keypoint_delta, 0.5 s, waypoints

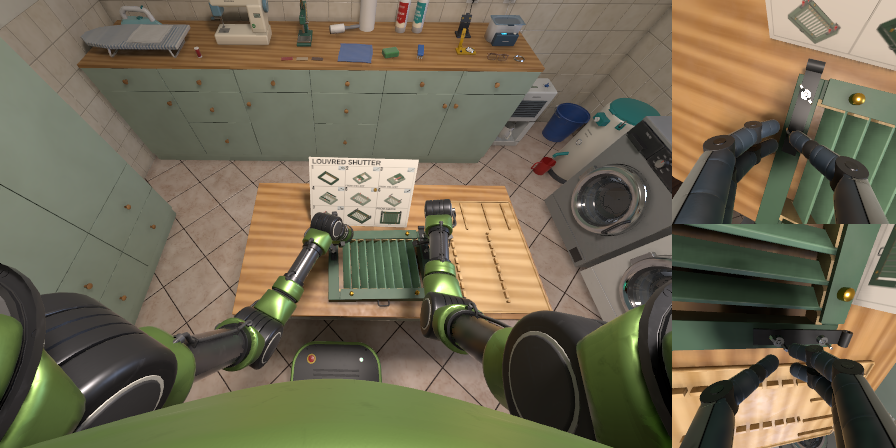R 365 905 413, 15 96 23, -21 -20 96, 10, tips 0 -14 146, 12 13 147, -12 13 146. L -17 890 420, -25 95 17, 96 22 20, 11, tips 0 15 146, 12 -13 147, -12 -13 147. Base. Camera 999, 0 87 49, 100 0 0

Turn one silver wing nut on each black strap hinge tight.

R500500500500501496498499505t500500500i500500500m500500500 L505515496508502499499501497t500500500i500500500m500500500 B500499500
